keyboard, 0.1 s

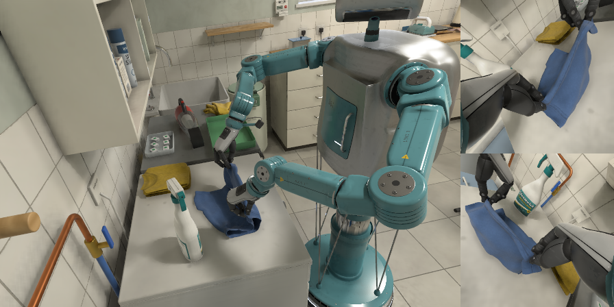R -67 570 828, 3 100 2, -80 3 -60, 0, tips 13 41 125, 22 50 126, 6 53 125. L -19 619 633, 10 98 16, 98 -8 -16, 0, tips 15 -39 125, 22 -49 125, 7 -49 126. Base. Camera 1555, -6 53 84, 99 10 0

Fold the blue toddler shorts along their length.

R> a11 f4 s3 q1 L> a6 f2 s1 q1
